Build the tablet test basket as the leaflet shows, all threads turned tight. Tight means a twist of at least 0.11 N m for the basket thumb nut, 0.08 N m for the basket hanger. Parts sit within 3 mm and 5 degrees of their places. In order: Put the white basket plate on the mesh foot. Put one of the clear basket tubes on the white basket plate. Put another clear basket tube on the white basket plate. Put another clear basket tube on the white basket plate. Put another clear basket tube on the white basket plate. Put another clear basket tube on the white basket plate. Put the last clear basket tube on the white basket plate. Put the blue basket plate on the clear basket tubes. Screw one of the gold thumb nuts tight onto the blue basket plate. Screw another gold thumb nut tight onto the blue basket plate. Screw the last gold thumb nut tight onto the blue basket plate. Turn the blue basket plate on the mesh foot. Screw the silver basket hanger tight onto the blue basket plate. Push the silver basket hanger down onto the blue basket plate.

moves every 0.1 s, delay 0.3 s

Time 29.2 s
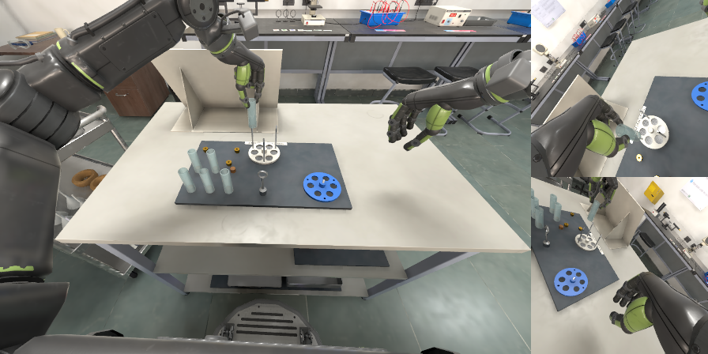C548 R574560332500600500453500588016t515531624i522562625m504562625r487562621l472565609e629551262 L491554368500600499437499423009t515470624i515436625m507455563r490458557l478459552e417532310 E502548

L499537499
L500528498e496512500
L499516498e498505500
L499507499
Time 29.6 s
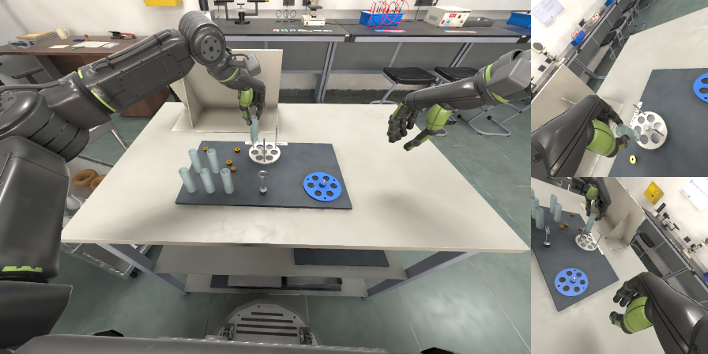C548 R574560333500600500453500588016t515531624i522562625m504562625r487562621l472565609e629551263 L492570369500600500437500423009t515470624i515436625m507455563r490457556l478458551e414540311 E502548

L499501499
hold
hold
hold
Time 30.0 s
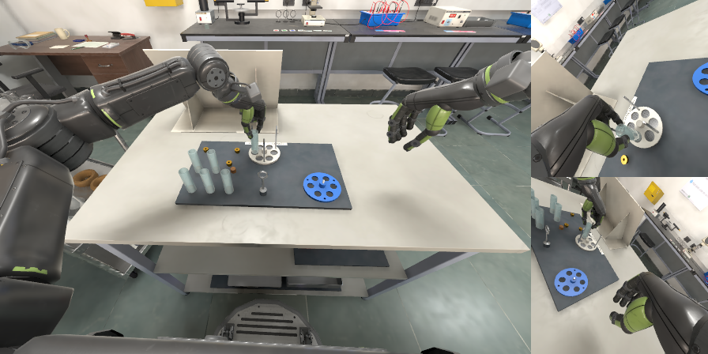C548 R574560332500600500453500588016t515531624i522562625m504562625r487562621l472565609e629551262 L492579369500600500437500423009t515470624i515436625m507455563r490457556l478458551e413544310 E502548

hold
L498498500
L497498500
L498499499
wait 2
L499500499
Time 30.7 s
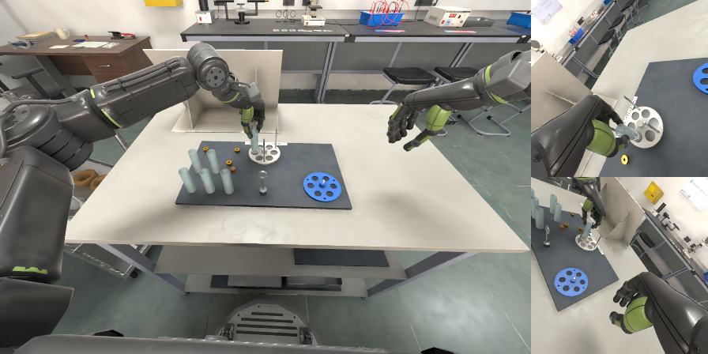C548 R574560333500600500453500588016t515531624i522562625m504562625r487562621l472565609e629551262 L491578369500600500437500423009t515470624i515436625m507455563r490457556l478458551e413544310 E502548

L499501500
L499501500
L499501499
hold
